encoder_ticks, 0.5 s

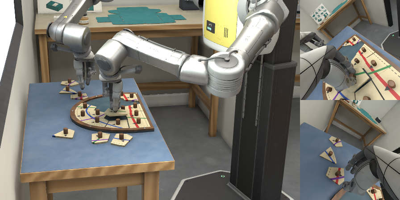R joints 94 26 -105 58 -74 103 -12, 630 -115 65, 0 0 -100, -55 -84 0, 30, tips 15 28 134, 26 74 136, 6 74 135, -11 44 71. L joints 56 45 -49 99 101 -78 -53, 598 115 51, 0 0 -100, 34 94 0, 6, tips 17 -39 134, 25 -62 136, 7 -59 135, -11 -45 64. Torso joints 660. Base. Camera 1172 1552 679, -41 -84 -36, -90 44 1
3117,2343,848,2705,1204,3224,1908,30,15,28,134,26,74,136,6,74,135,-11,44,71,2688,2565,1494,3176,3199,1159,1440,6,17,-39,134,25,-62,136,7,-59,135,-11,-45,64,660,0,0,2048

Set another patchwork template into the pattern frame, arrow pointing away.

3087,2349,844,2656,1216,3224,1934,30,15,28,134,26,74,136,6,74,135,-11,44,71,2686,2555,1488,3170,3197,1156,1425,0,16,-44,132,25,-60,135,6,-57,134,-11,-45,64,660,0,0,2048
